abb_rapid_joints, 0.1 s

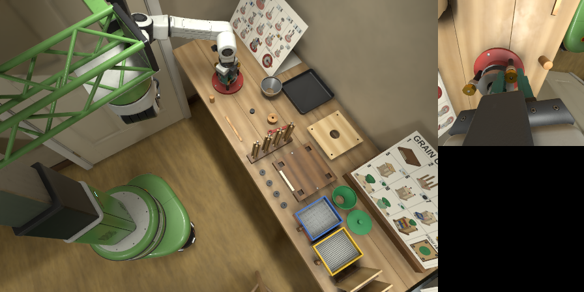R joints -68 77 107 96 -75 -76 46, 750 128 103, 0 0 -100, -98 -20 0, 26. Torso joints 510. Base. Camera 295 -491 1203, 19 32 -93, 80 -60 -4
MoveAbsJ [-68.0,77.2,106.5,96.3,-75.1,-75.6,46.5], vmax, fine, tool0;
g_MoveTo 25.9;
Set_torso [510.4];
Set_base [0.0,0.0,0.0];

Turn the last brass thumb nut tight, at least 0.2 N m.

MoveAbsJ [-67.3,78.9,108.3,96.2,-76.5,-73.6,73.9], vmax, fine, tool0;
g_MoveTo 13.6;
Set_base [0.1,-0.3,0.0];
